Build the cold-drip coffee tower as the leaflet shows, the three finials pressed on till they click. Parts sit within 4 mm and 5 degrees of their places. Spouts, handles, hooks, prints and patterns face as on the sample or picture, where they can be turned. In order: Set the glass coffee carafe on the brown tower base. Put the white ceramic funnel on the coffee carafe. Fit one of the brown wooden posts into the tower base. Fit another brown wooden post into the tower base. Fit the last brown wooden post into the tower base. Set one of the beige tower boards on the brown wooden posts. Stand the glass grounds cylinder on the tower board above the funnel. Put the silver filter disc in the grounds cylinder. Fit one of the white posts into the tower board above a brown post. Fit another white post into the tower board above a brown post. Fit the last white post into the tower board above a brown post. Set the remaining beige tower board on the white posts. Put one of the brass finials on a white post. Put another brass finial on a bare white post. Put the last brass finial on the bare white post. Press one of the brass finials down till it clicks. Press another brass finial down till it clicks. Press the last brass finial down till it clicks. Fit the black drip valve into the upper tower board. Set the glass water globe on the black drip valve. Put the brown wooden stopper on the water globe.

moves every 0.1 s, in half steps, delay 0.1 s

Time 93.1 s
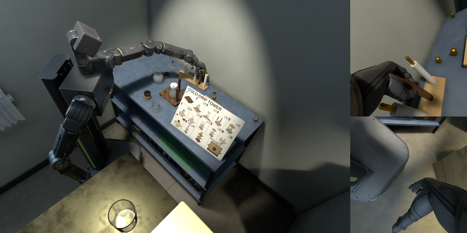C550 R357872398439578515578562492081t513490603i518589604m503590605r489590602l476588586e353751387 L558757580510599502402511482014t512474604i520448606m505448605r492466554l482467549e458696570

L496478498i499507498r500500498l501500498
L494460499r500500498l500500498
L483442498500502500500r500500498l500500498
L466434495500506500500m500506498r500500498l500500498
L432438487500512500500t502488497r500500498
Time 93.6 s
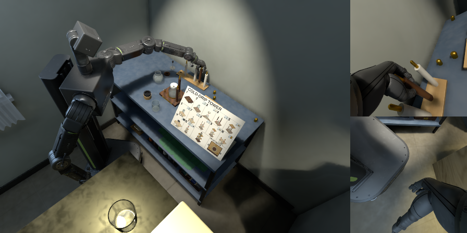C550 R357872398439578515578562492081t513490603i518589604m503590605r489590602l476588586e352751387 L556749580510599502402511483013t512474604i521449606m505448605r492467550l482467545e455692574

L399446481500516500500r500500498l500499498
L374460476500520500500e382474586
L361470474499520502500
L357480474499520502500r499499499l500499499
L355486473499520502500
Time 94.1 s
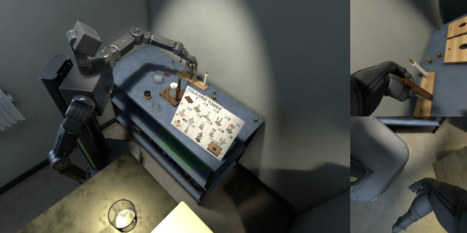C550 R357872398439578515578562492081t513490603i518589604m503590605r489590602l476588586e353750387 L532741576511599501401511495013t513474605i521449606m505448605r492466548l482466543e432688591

L355490473499520502500
L357492474499522502500
L357498474499522502500r500499499
L358506472499522502500e370524513
L362514472499520502500e370528504
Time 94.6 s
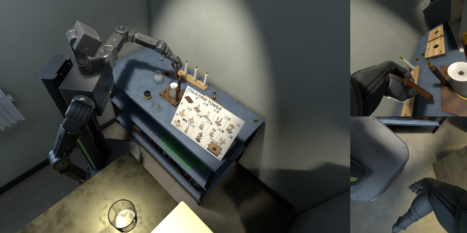C550 R357872398439578515578562492081t513490603i518589604m503590605r489590602l476588586e353750387 L503740571511599500401511510013t513474605i521449606m505448605r492465547l482465543e405691598

L375522474497518501500
L403530481499514502500
L437534486499512502500
L465528492
L484520496
